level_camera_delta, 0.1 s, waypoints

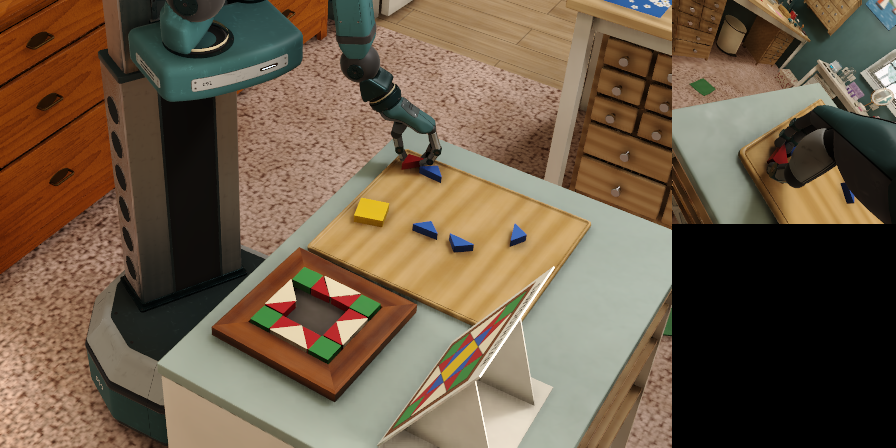R 203 1322 1768, 2 100 -3, 97 -2 -23, 25, tips 15 28 123, 24 67 125, 6 68 125. Base. Camera 1352, 2 65 76, 100 -4 0

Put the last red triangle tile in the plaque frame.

R496470493500500500485t500503499i500499500m500498500 B500500501
